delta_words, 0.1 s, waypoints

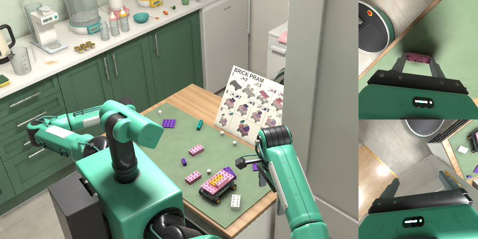R 190 962 933, 0 100 0, -28 0 96, 110. L -315 1286 1621, 0 100 0, 12 0 99, 62. Base. Camera 1314, -5 58 81, 100 8 0

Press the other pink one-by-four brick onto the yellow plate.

R right 0 tipaway 0 L up 20 tipright 1 close 10 B500500500
